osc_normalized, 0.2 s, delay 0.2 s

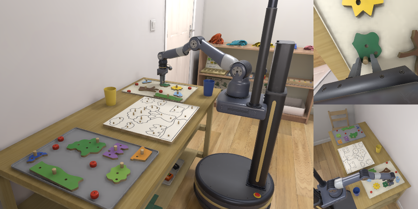R 691 -163 849, 0 0 -100, 4 100 0, 29. Base. Camera -90 1579 1449, 40 -83 -39, -90 -43 1

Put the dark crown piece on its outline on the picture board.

[0.000, 0.000, 0.000, 0.000, 0.000, 0.000, 0.99, 0.000, 0.000, 0.000]
